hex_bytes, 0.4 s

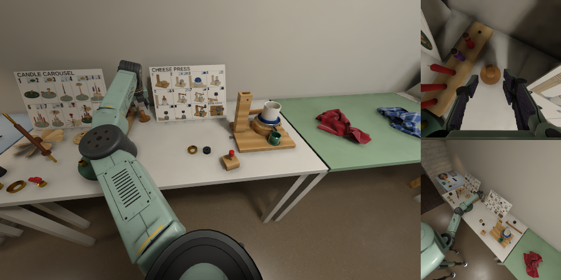R -385 398 691, -29 87 40, 81 0 59, 50. Base. Head -6 43. Camera 501, 0 69 73, 100 0 0

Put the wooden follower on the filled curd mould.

7F77FB861800800800948800800800800800
